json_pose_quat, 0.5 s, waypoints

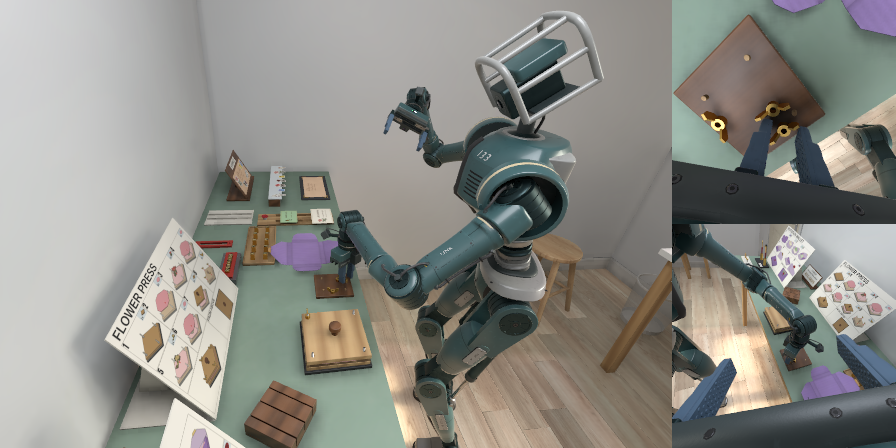R 337 -141 432, 11 87 -47, 92 9 39, 110. L 447 106 31, -1 1 -100, -52 -85 0, 27. Base. Camera 300 993 754, 18 -84 -51, -97 -24 5
{"right": {"position": [0.337, -0.141, 0.432], "rotation": [0.244, -0.499, -0.698, -0.452], "gripper": 0.110}, "left": {"position": [0.447, 0.106, 0.031], "rotation": [0.003, -0.963, 0.270, 0.004], "gripper": 0.027}, "base": [0.000, 0.000, 0.000]}

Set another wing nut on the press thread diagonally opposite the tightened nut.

{"right": {"position": [0.338, -0.141, 0.431]}, "left": {"position": [0.447, 0.106, 0.025], "rotation": [0.003, -0.961, 0.278, 0.003], "gripper": 0.000}, "base": [0.000, 0.000, 0.001]}
